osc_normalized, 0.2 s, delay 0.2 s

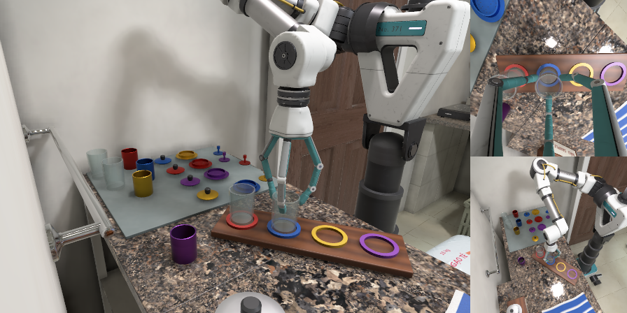R 422 16 997, 1 1 -100, -9 100 1, 50, tips 0 -31 199, 27 16 199, -27 16 199. Base. Camera 840 416 1310, -55 -76 -35, -81 58 1

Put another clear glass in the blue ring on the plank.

[0.000, 0.000, 0.000, 0.000, 0.000, 0.000, 0.34, 0.000, -0.016, 0.001, 0.013, 0.012, 0.003, -0.015, 0.007, 0.001, 0.000, 0.000, 0.000]
